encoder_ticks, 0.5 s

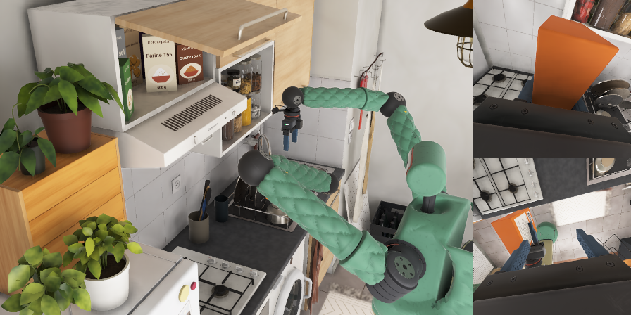R joints 131 42 -103 102 122 -98 49, 698 -178 674, 0 0 -100, 17 -98 0, 92. L joints 125 14 -113 128 45 -101 124, 675 -70 528, 95 17 -25, 18 -98 -1, 50. Torso joints 887. Camera -253 1513 1524, 53 -73 -43, -81 -59 0
3533,2525,874,3206,3432,931,2601,92,3468,2204,766,3501,2560,898,3462,50,887

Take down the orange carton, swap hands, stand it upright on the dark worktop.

3533,2524,875,3207,3433,932,2604,92,3469,2204,766,3501,2559,898,3462,47,887
